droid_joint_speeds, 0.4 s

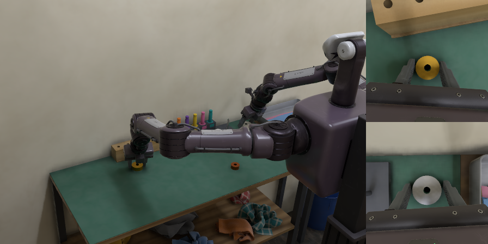R joints 98 20 -126 65 -43 3 135, 699 -149 18, 42 6 -91, 13 -99 0, 64. L joints 89 67 -106 75 -48 5 88, 603 458 19, 41 -9 -91, -22 -97 0, 48. Torso joints 666. Base. Camera -765 1017 1038, 76 -43 -49, -47 -88 4

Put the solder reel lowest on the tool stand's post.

[0.00, 0.00, 0.00, 0.00, -0.01, 0.00, 0.00, 0.51, 0.00, 0.00, 0.00, -0.01, -0.01, 0.00, 0.00, 0.64, 0.000, 0.000, 0.000, 0.000]
